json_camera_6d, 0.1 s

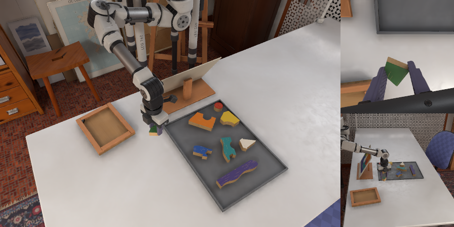R -59 62 961, 1 64 77, 69 55 -47, 38. Base. Camera 852, -1 -64 -77
{"arm": {"position": [-0.059, 0.062, 0.961], "rotation": [0.727, -0.532, 0.434, 0.686, 0.551, -0.474], "gripper": 0.038}, "base": [0.000, 0.000, 0.000]}

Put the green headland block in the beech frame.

{"arm": {"position": [-0.120, 0.062, 0.962], "rotation": [0.900, -0.340, 0.271, 0.435, 0.688, -0.581], "gripper": 0.028}, "base": [0.000, 0.000, 0.000]}
